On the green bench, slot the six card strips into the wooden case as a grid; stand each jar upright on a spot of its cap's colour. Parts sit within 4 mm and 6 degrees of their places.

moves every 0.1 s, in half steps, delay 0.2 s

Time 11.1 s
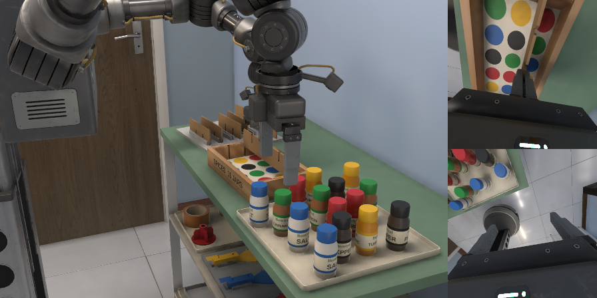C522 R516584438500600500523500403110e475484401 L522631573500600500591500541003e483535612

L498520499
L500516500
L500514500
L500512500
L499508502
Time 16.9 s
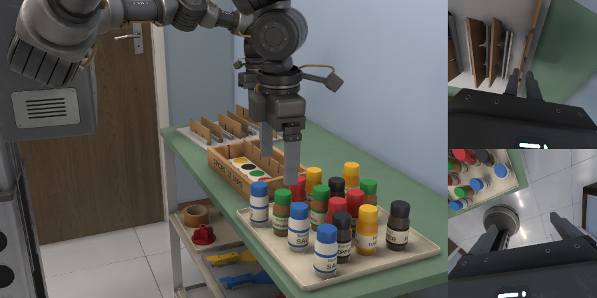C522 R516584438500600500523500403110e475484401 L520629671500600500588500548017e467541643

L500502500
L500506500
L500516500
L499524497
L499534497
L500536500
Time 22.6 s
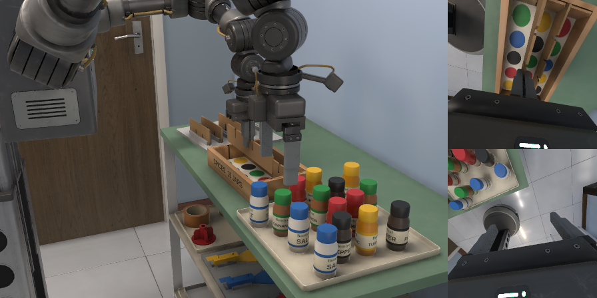C522 R516584438500600500523500403110e475484401 L510624568500600500591500541002e482530615

L500538500e503524495
L500536500e503522495
L500532500e503518495
L500526500
L500520500
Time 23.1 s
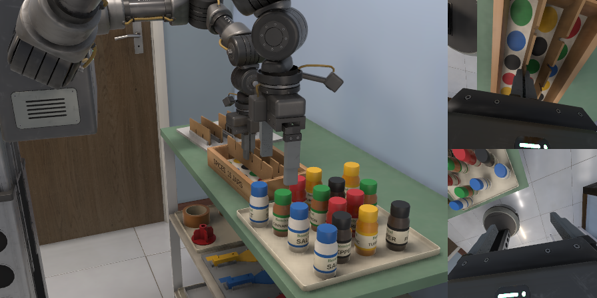C522 R516584438500600500523500403110e475484401 L510634568500600500591500541002e482537614

L500514500
L500512500
hold
L499508502500500500500
hold
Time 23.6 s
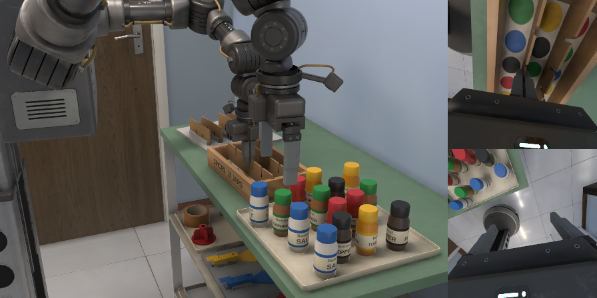C522 R516584438500600500523500403110e475484401 L510638568500600500591500541002e482539614

hold
hold
hold
hold
L499506502
L499504502500500500514
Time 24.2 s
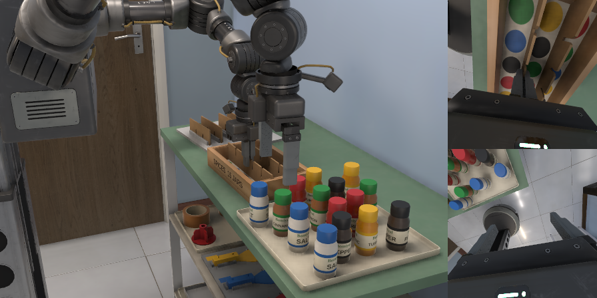C522 R516584438500600500523500403110e475484401 L510638568501600500591500541002e482540614

L499502502
hold
hold
L500500500
hold
hold
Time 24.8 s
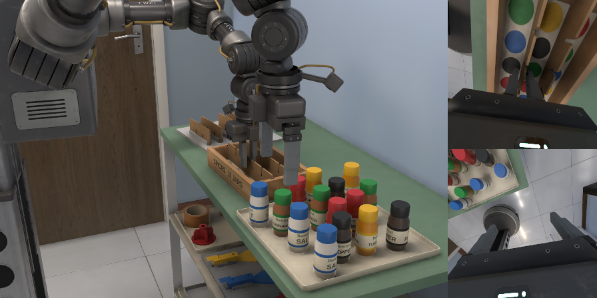C522 R516584438500600500523500403110e475484401 L510638568500600500591500541016e482540614

hold
hold
L500496500
L500492500
L500478500
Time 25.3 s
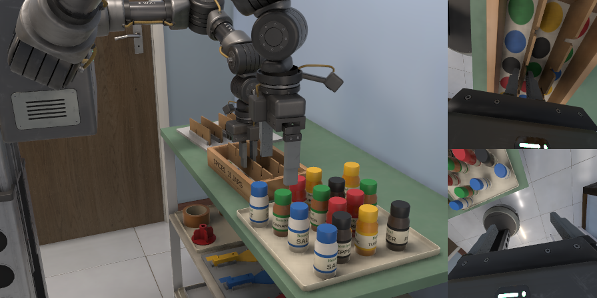C522 R516584438500600500523500403110e475484401 L510638568500600500591500541016e482540614

L500466500
L500456500
L499456502
L499462502
L499472502
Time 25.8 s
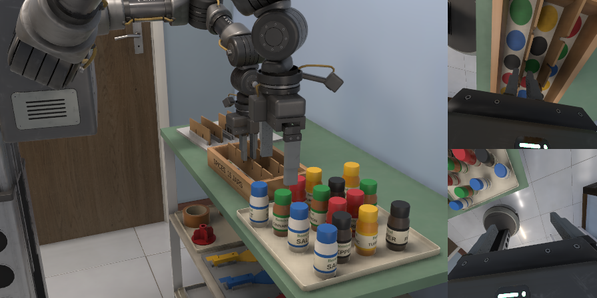C522 R516584438500600500523500403110e475484401 L510632568501600500591499541016e482536615

L496484509
L491494521
L481500540
L472500558500498500500e478490552
L462500580500496500500
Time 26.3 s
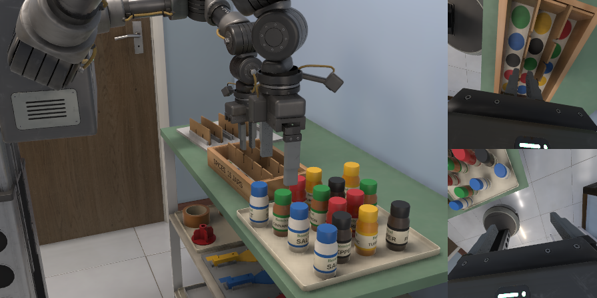C522 R516584438500600500523500403110e475484401 L509626570501600500591499541016e481531618

L455500595
L450502603499496502500
L449500608
L448500609502496501500e432490587
L449500608502496501500
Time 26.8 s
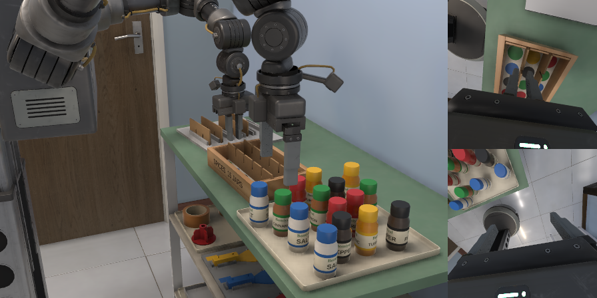C522 R516584438500600500523500403110e475484401 L499626590501600500590500543016e471530637

L449498608500496500500
L449498608500496500500
L446500608
L447502607502496501500e409498563
L453500598500496500500e414494551
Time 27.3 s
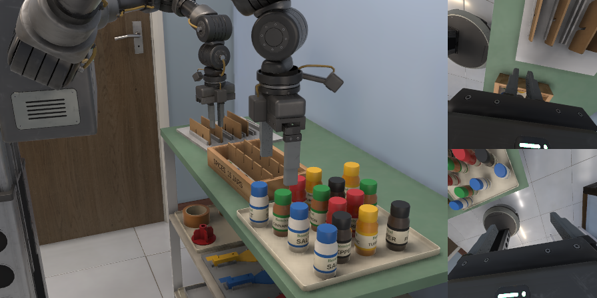C522 R516584438500600500523500403110e475484401 L486626618500600500589500546016e451529659

L459500588
L467500569502498501500
L475502553502498501500
L486504532
L493508514
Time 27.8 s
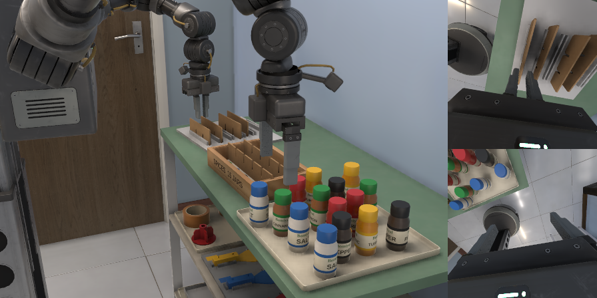C522 R516584438500600500523500403110e475484401 L475626642500600500588500548016e430529672

L498510503
L499512502
L500512500
L500510500
hold
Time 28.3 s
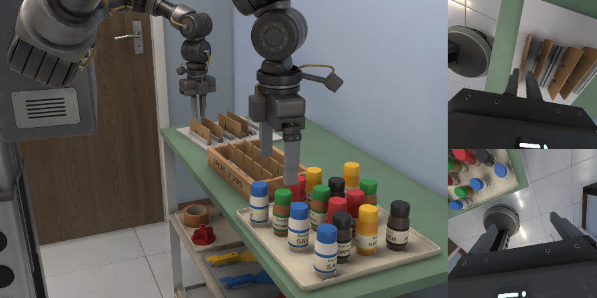C522 R516584438500600500523500403110e475484401 L473628646500600500587500548016e426531673

L500502500
hold
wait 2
L500502500
L500504500
L501514498
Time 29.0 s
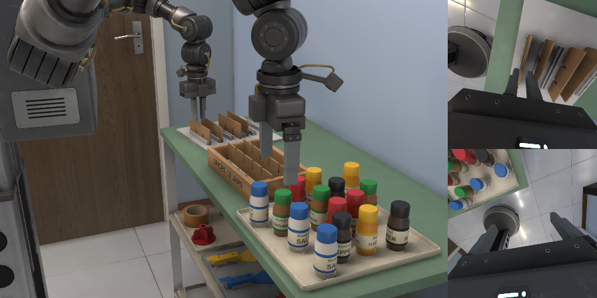C522 R516584438500600500523500403110e475484401 L473629646500600500587500548016e427531673

L499524497500502500500
L499534497
L499536497
L502532497
L501522498
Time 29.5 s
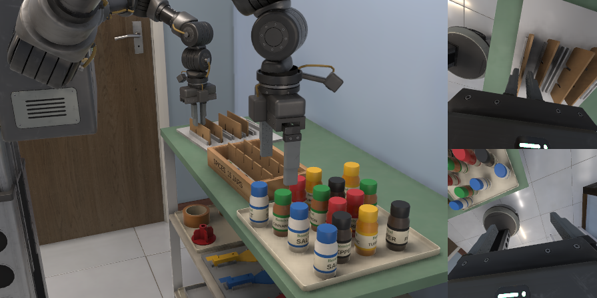C522 R516584438500600500523500403110e475484401 L473635646500600500588500548016e428534673

L501512498
L500504500
hold
L500500500500500500484
hold
hold
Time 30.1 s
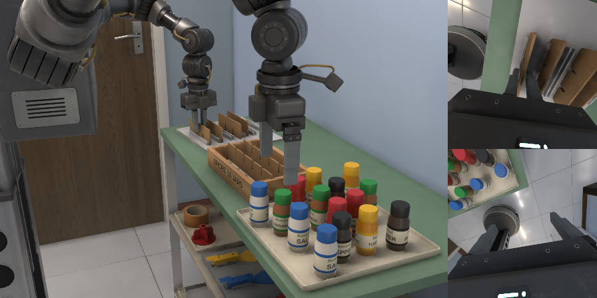C522 R516584438500600500523500403110e475484401 L473639645500600500588500548016e430537672

hold
hold
hold
L499496502
L500490500
L500474500
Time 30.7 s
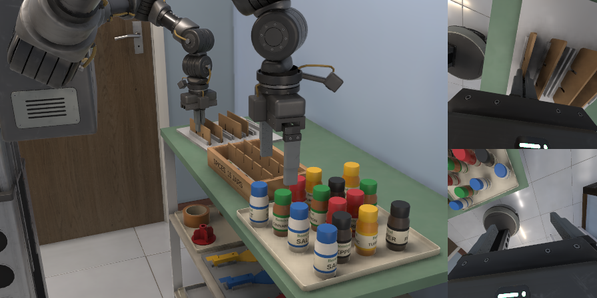C522 R516584438500600500523500403110e475484401 L473639645500600500588500548003e430537672

L499460497500502500500
L503444492500504500500e494466501
L507434486500508500500e498462499
L516436472500514500500e513464492
L523448458500520500500e530468484
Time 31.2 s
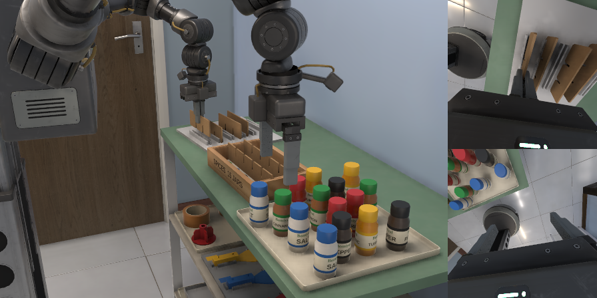C522 R516584438500600500523500403110e475484401 L473632645500600500589500547003e428533673

L533466443500528500500e552472472
L538482431500536500500
L543494423499540502500
L544498419499540502500
L545500420500540500500
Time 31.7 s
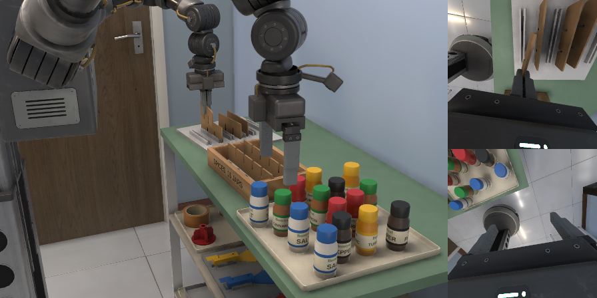C522 R516584438500600500523500403110e475484401 L481620631500600500597500524003e437525668

L544500419501542498500
L544500419498542499500e568492439
L545500420498542499500
L545500420500540500500
L544500419500540500500
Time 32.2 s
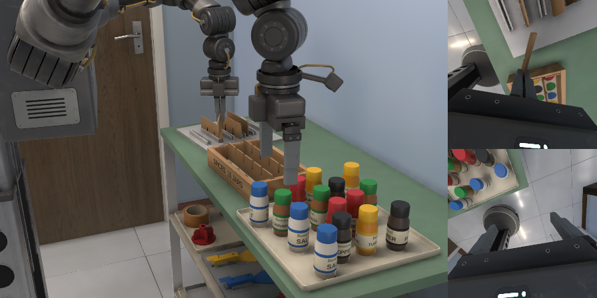C522 R516584438500600500523500403110e475484401 L491620612500600500600500491003e456524654

L544500419500542500500
L545500420498542499500
L545500420498540499500
L544498419500540500500e544496421
L542498420501542498500e541492415
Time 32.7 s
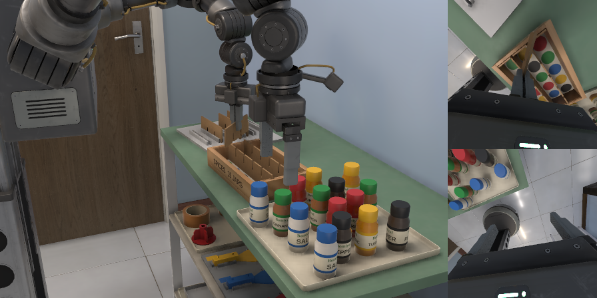C522 R516584438500600500523500403110e475484401 L504620590500600500588500452003e471523636

L545498420501542498500e536492416
L545500420498540499500e532498414
L542500420500540500500
L542502425500540500500
L538502431500536500500
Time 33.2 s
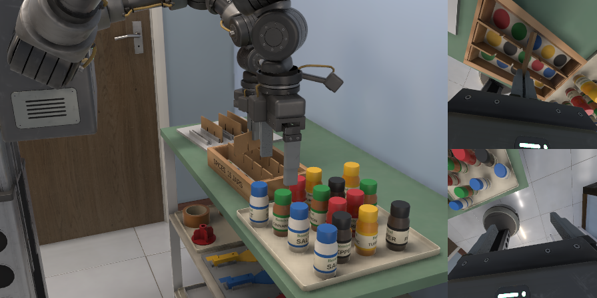C522 R516584438500600500523500403110e475484401 L515620569500600500565500424003e481522615

L532504444498528499500
L523506458499522497500
L515510474499514497500
L507508486500508500500
L503506495
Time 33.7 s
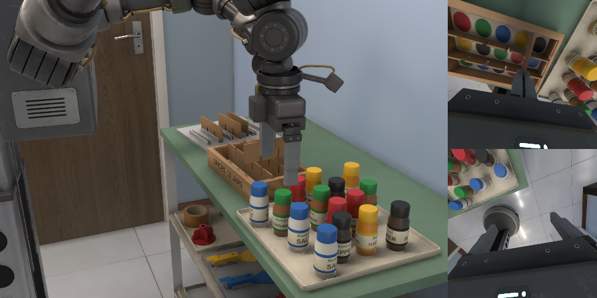C522 R516584438500600500523500403110e475484401 L523621554500600500543500409003e485524596

L501504498
hold
hold
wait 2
L500504500
L500512500
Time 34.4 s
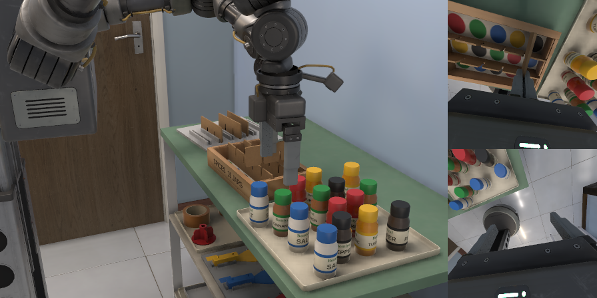C522 R516584438500600500523500403110e475484401 L524622553500600500541500409003e486525593

L500520500
L500528500
L499534502
L499538502
L499542502
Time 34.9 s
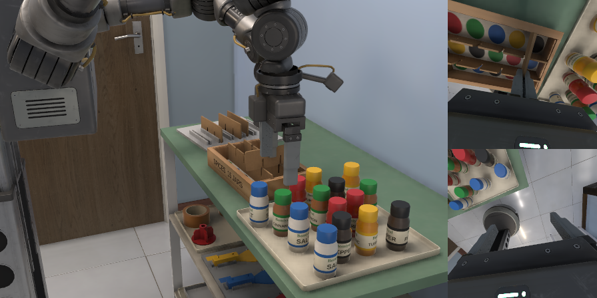C522 R516584438500600500523500403110e475484401 L524625553500600500541500409003e486528592

L500540500
L500534500
L500526500
L500520500
L500516500
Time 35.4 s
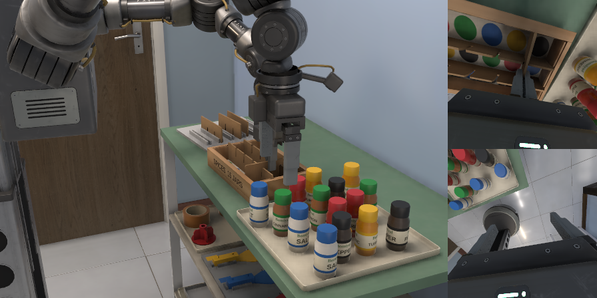C522 R516584438500600500523500403110e475484401 L524635553499600500541500409003e487535591

L500512500
L500512500
L502514501
hold
hold
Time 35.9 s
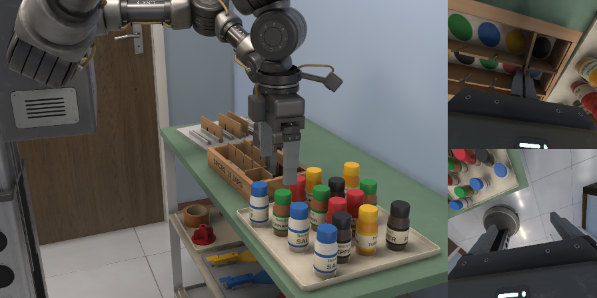C522 R516584438500600500523500403110e475484401 L524638553500600500541500409003e487537591

L500508500
L500504500500500500514
hold
hold
L499504502
hold
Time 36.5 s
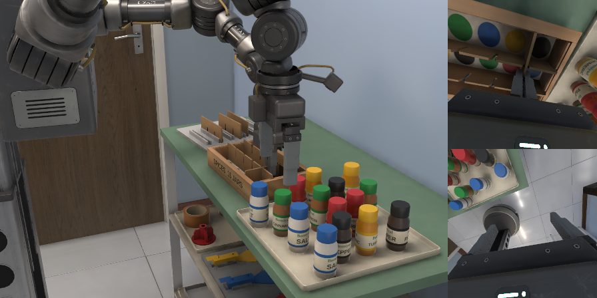C522 R516584438500600500523500403110e475484401 L524638553500600500541500409010e487537591

hold
hold
L500496500
L500490500
L500478500
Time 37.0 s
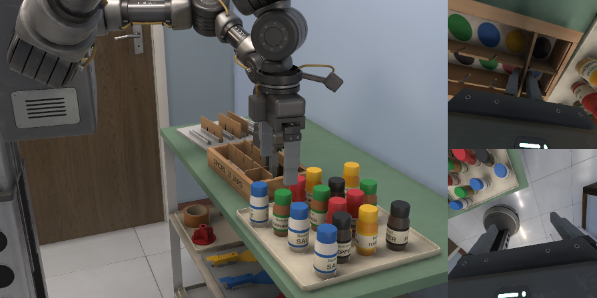C522 R516584438500600500523500403110e475484401 L524639553500600500541500409017e487537591

L500466500
L500456500
L500454500
L500460500e497466501
L499472502
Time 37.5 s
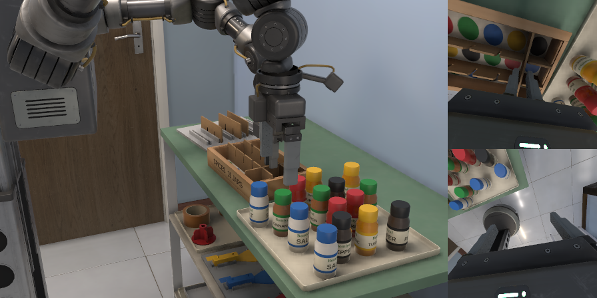C522 R516584438500600500523500403110e475484401 L524632553500600500541500409017e486533592

L495484508500504500500
L492492516500508500500
L487498535500514500500
L480500549500520500500
L472502568500528500500
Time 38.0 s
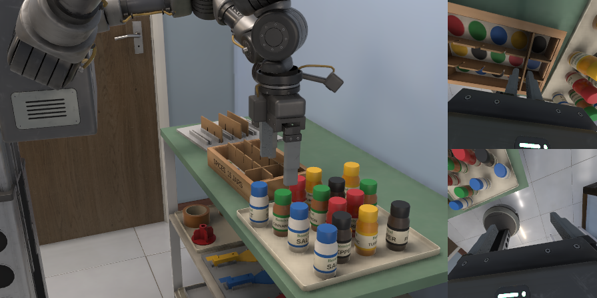C522 R516584438500600500523500403110e475484401 L523626555500600500537500407017e486527594

L465500580499536502500
L463500590500540500500
L459500595500542500500
L459500595500540500500
L459498595499540502500e462490588
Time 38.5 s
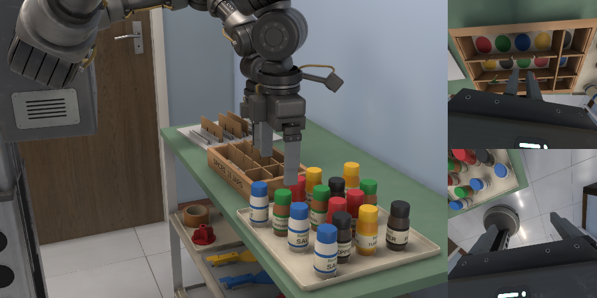C522 R516584438500600500523500403110e475484401 L515626574501600500509500400017e482523611

L460500591500540500500e459498585
L459500593500542500500e453508586
L461500594502542501500e450508584
L461500596502542501500e445508581
L461500594500542500500e440510578
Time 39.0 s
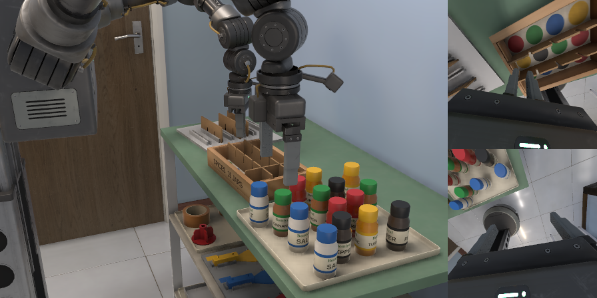C522 R516584438500600500523500403110e475484401 L505626598500600500473500404017e472521634

L458502594500542500500e439510572
L461498594500542500500e435514570
L461500594502540501500e435514563
L459502595502540501500e429516561
L461500594500542500500e429512554
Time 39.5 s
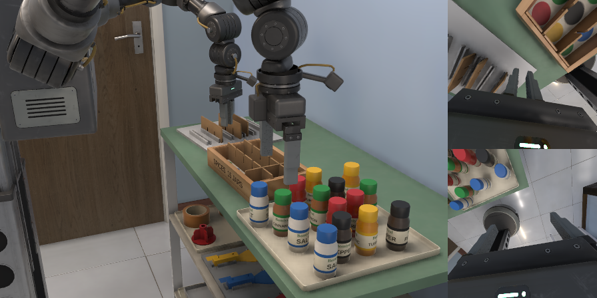C522 R516584438500600500523500403110e475484401 L494626622500600500440500420017e456523653

L462498588500540500500e430510550
L465500580500536500500e439512539
L472500565500530500500e449516531
L479502551500522500500e463512521
L486504532502514501500e482506510
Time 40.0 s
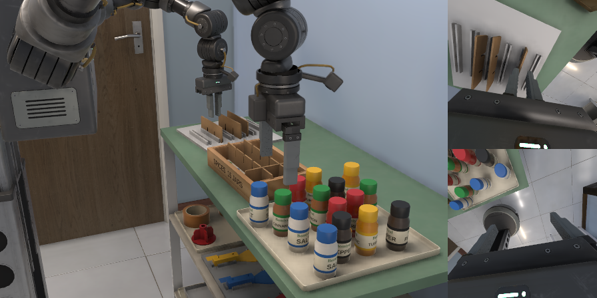C522 R516584438500600500523500403110e475484401 L485626644500600500417500445017e438527667

L494506517502508501500
L498508506
L499512502
L500512500
L500510500
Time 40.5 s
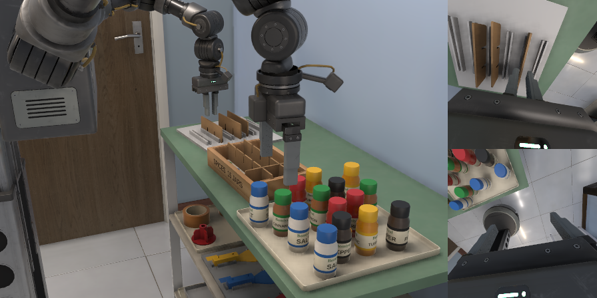C522 R516584438500600500523500403110e475484401 L482627650500600500412500453017e433529670

L500506500
hold
hold
L500502500
L500506500
L500516500
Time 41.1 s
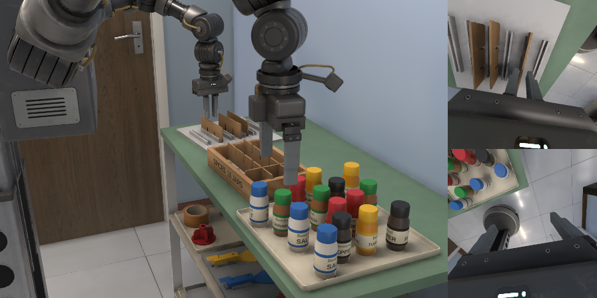C522 R516584438500600500523500403110e475484401 L482629650500600500412500453017e433530670

L500526500
L500534500
L500536500
L500530500
L500522500
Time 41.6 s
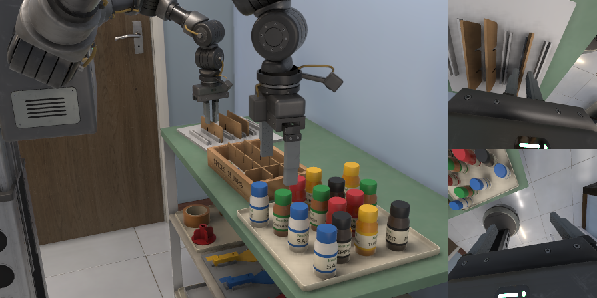C522 R516584438500600500523500403110e475484401 L482635650500600500412500453017e435533670

L500512500
hold
hold
L500498500500500500484
hold
hold
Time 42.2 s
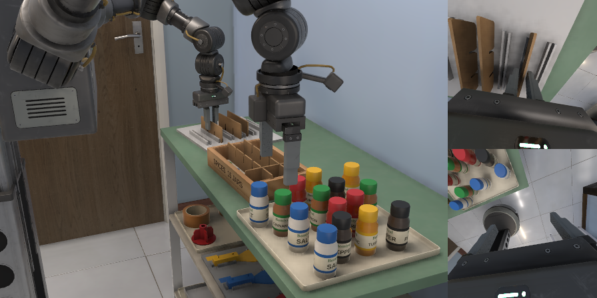C522 R516584438500600500523500403110e475484401 L482639650500600500412500453017e436535669

hold
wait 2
L500496500
L500492500
L500476500
L501460498
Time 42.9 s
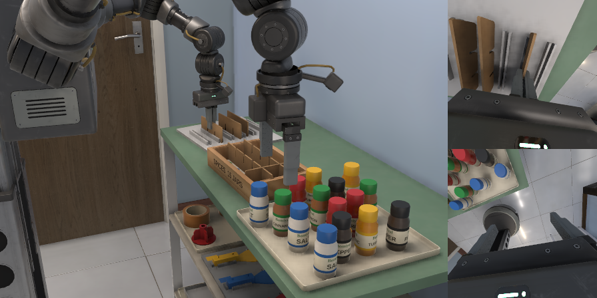C522 R516584438500600500523500403110e475484401 L483639650500600500412500453002e436535669

L503442492500496500500
L504434486500492500500
L511436472500486500500
L517448459500480500500
L527466441500472500500
